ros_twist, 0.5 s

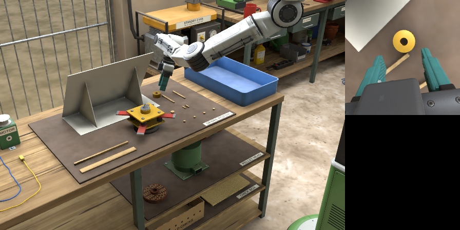R 878 164 66, 5 32 -95, 85 -51 -12, 59. Base. Camera -528 1188 903, 68 -53 -50, -62 -79 -1

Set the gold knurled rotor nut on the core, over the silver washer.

twist: {linear: {x: 0.023, y: 0.026, z: -0.027}, angular: {x: 0.12, y: -0.27, z: 0.71}}
gripper: {position: 0.059}
cmd_vel: {linear: {x: 0.000, y: 0.000}, angular: {z: 0.000}}
